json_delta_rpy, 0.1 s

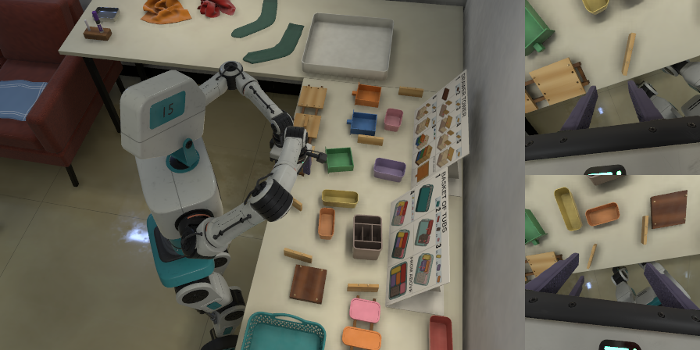R 404 -74 1077, 1 0 -100, -76 -65 -1, 128. L 415 101 943, -1 1 -100, -67 -74 0, 60. Base. Camera 90 -960 2470, 13 57 -81, 95 -31 -7

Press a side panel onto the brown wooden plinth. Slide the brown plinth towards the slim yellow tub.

{"right": {"position": {"x": -4.0, "y": -20.7, "z": -17.1}, "rotation": {"roll": 0.0, "pitch": 0.1, "yaw": -6.2}}, "left": {"position": {"x": 2.0, "y": -18.3, "z": -15.9}, "rotation": {"roll": -0.1, "pitch": 0.2, "yaw": -4.8}, "grip": 0.24}}
